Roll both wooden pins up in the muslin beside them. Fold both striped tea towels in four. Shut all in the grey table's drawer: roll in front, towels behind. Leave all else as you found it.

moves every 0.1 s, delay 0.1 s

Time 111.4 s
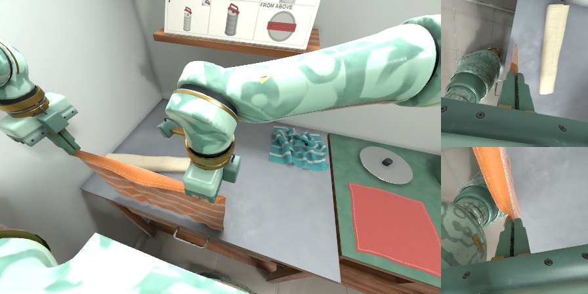C550 R497584291499600500531500595002e568516287 L409586320500600500531500595003e366539262 E518550

R502512505 L502512505e501504506
R503515506 L502514506
R504516507 L503515508500500500500
R505515509 L503515509
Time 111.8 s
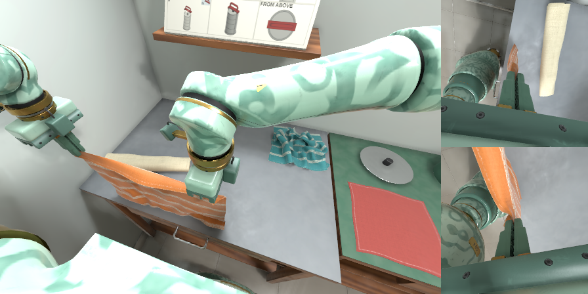C550 R497588293500600500531500595002e568518287 L409590321500600499531500595003e366539263 E518550

R505516511 L504515511
R506516513 L504515514
R507517515 L505516515
R507517516 L505517516
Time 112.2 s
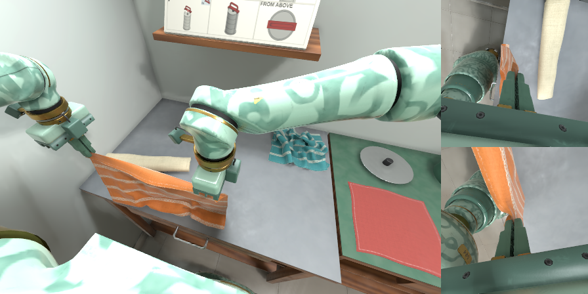C550 R498595297500600500531501595002e569522288 L411596326500600499531501595003e367539268 E518550

R507518516 L505518517
R507519517 L506519518
R508522519500500500500 L507520519
R509523521 L507522521
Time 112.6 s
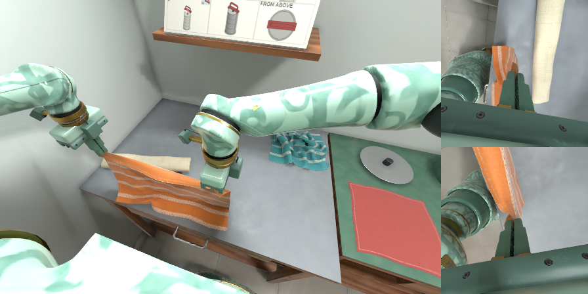C550 R501603304500600500531501595002e569527289 L413604332500600499532501595003e370539276 E518550

R509524523 L507523523
R509524524 L508524524e512498527
R509525523 L508524524
R509524523 L507522524501499500500
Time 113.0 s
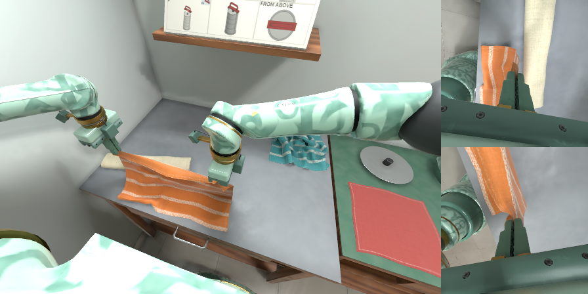C550 R503613313499600499531501595002e568534290 L416614341500600499532501595003e374539286 E518550

R509523521 L507522521
R509520520 L507520520
R508517517 L506517518
R506514514 L505513515
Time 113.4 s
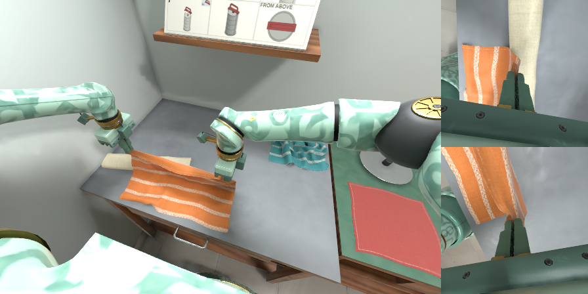C550 R506623322499600499531501595002e566541290 L419624350500600499531501595003e380541296 E518550

R505510511 L504509511
R504507507 L503506507
L501503503
R502501501
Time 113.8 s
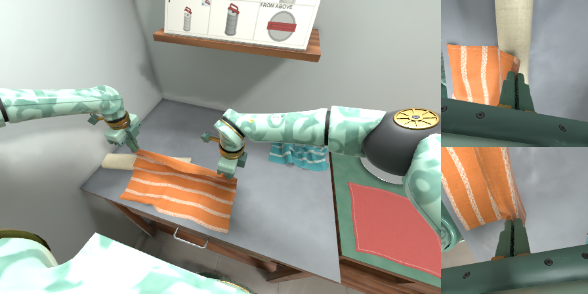C550 R508627326499600499531501595002e565544290 L421629355500600499531500595003e384543301 E518550

hold
hold
L500499500
R501497498 L500496498
R500492495499500500500 L499492495
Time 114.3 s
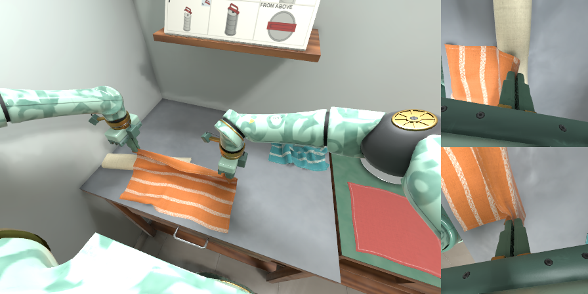C550 R508628327500600500531500595002e564545290 L421629356500600500531500595003e384543301 E518550

R499484490 L498485490499500501500
R499477485499500500500 L497477485
R498470480498500500500 L496470480498500501500
R496465476 L495464475497501501500
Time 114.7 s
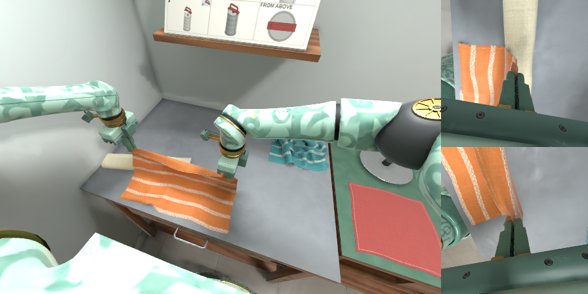C550 R508621322499600499531502595002e567540290 L420622351500600499531501595003e381541297 E518550

R495462473497500500500 L494462473
R495462471497500501500 L493462472497500501500
R495464472497500501500 L493464472497500501500
R494468473497500500500 L493468472496500501500
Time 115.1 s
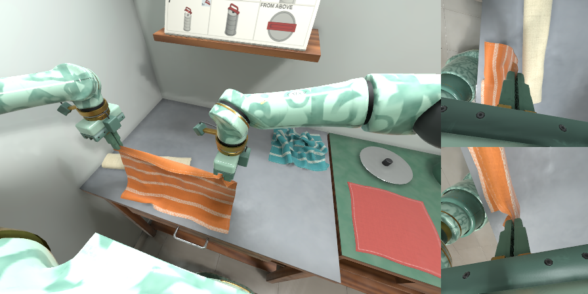C550 R506605312498600496531505595002e571530289 L418607340499600496531504595003e375538288 E518550

R493473474496500500500 L492473474496500502500
R493476474496500501500 L491476475496501502500
R493479474496500501500 L491478474496501502500
R492479473496500501500 L491479473496500502500
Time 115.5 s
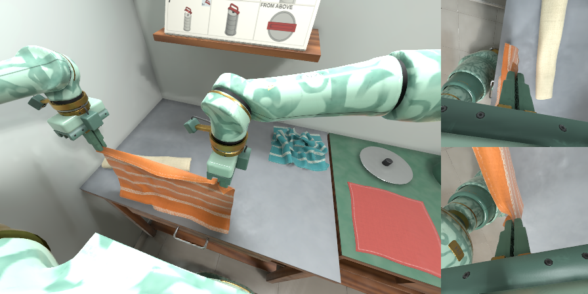C550 R503594301496600492531509595002e573523288 L415596330498600492531509595003e371538279 E518550

R492481473495500501500 L491481474496500502500
R492483474495500501500 L491483474496500501500
R493486475496500500500e498500500 L492486476496500501500e496504484
R493490477496500500500e497502501 L492490478496500502500e497505487
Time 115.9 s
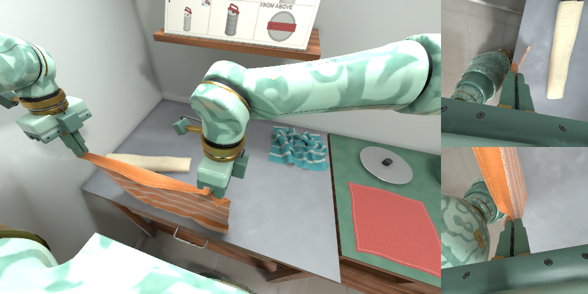C550 R499587290495599486531515594002e573520287 L411588319496599487531514594003e368539271 E518550

R494496480496500501500 L493496481496501502500e498504489
R495503483497500501500 L494502483e498502489
R496509485497500500500 L495508485497500501500e499502489
R496513486497500500500 L495513486e499503489
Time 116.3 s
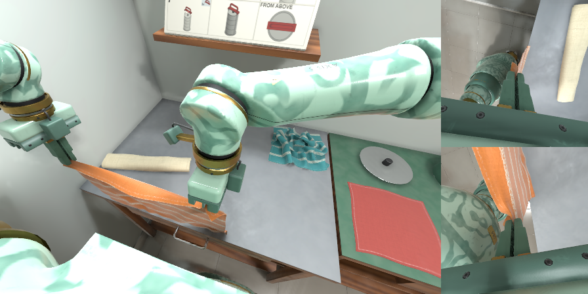C550 R497586283494598482531519593002e572521287 L409587311495598483531518593003e367540265 E518550

R496514488 L496514489498500501500e500503491
R498512491 L497511492e500503493
R499508494499500500500 L498506495e501503495
hold
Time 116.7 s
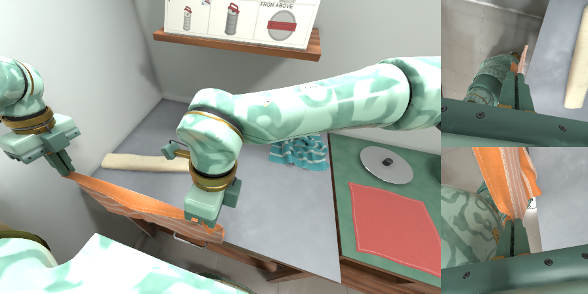C550 R495591279494598480531521593002e571525288 L408592307494598480531521593003e366541262 E518550

hold
L499500500
hold
hold
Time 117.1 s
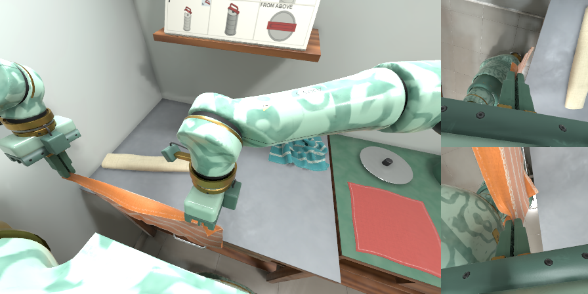C550 R495591278493598480531521593002e571526289 L407593307494598480531521593003e366542261 E518550

hold
hold
hold
hold
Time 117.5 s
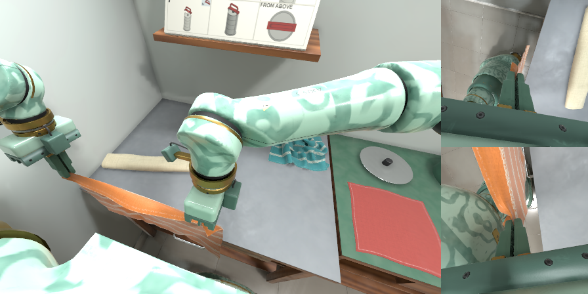C550 R495591278493598480531521593002e571526289 L407593307494598480531521593003e366542261 E518550

hold
hold
hold
R502501505501500500500 L501501505
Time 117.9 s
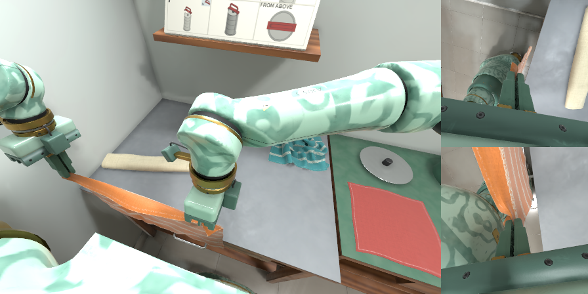C550 R495591278493598480531521593002e571526289 L407593307494598480531521593003e366542261 E518550

R504503511502500499500 L503503511502500500500
R507505519503500499500 L506504520504500499500
R508507524504500498500 L508506525505500498500
R509508528506500498500 L508507528506500498500
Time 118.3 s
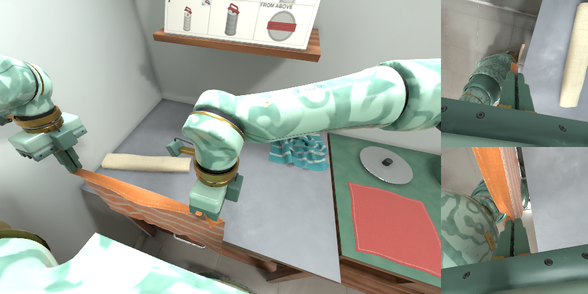C550 R497593284494598483531518593002e571525288 L409594313495598483531518594003e367542264 E518550

R510509528506500498500 L508508528507500499500
R509510525506500498500 L508509525507500499500
R508512523506500498500 L508511523506500498500
R508514522506500498500 L507513522506500498500
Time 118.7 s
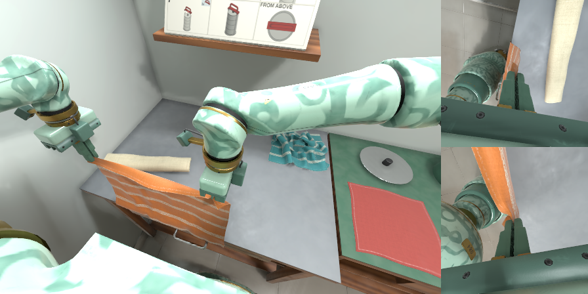C550 R500597295497600491531509595002e572525288 L413598323497600491531509595003e368540272 E518550

R508515522505500498500 L506514522506500498500
R507516521504500498500 L506515521505500499500
R507518520504500498500 L506516520504500499500
R507519520 L506518520
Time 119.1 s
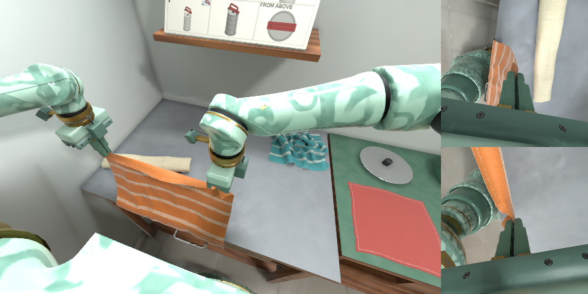C550 R503603304499600498531502595002e572526289 L416604332500600497531503595003e370539277 E518550

R507521520 L507520521
R508524521 L507523522
R508527522 L507525522
R507527521 L507526521e514497525
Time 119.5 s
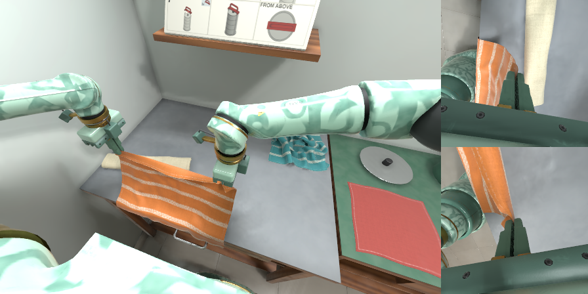C550 R506612312500600499531501595002e571531289 L419614341500600498531502595003e374539286 E518550

R507526520 L506525520
R507524518 L505522519
R506521515 L505520516
R504516511 L504515512
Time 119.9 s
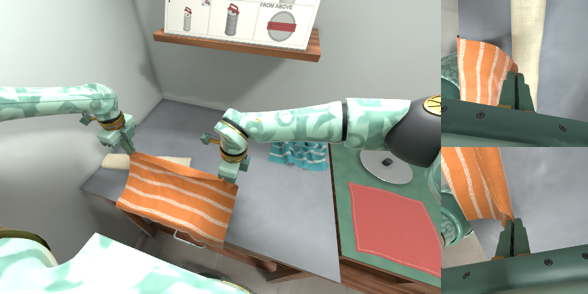C550 R509623320500600499531501595002e569539290 L421624349500600498532501595003e380538296 E518550

R503511508 L502509507
L501504503501499500500
R501502501500500500500 L500501501
hold
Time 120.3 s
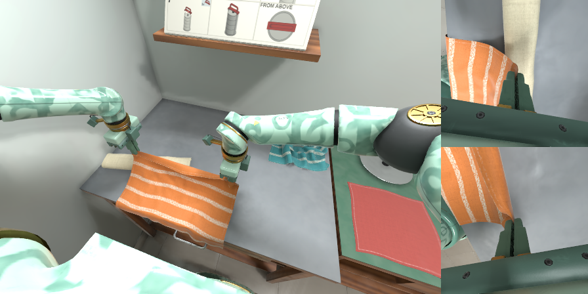C550 R510626323500600499531501595002e568543290 L422628352500600499531501595003e383540300 E518550

R501500500
hold
hold
hold
hold
